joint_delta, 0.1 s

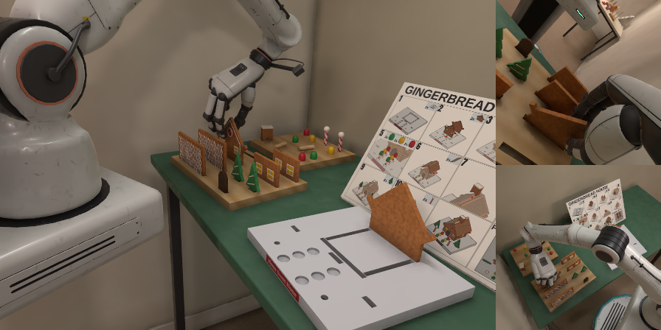R joints -4 50 69 -10 112 156, 625 137 882, 9 25 -96, -94 34 0, 19, tips 21 46 177, 34 87 178, 9 87 178, -14 57 94, -30 55 84. Torso joints 523. Base. Camera -154 -515 1181, 74 55 -37, 61 -80 3

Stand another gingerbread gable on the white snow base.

R500499501501499500498t500503500i500498500m500497500r500500500l500500500
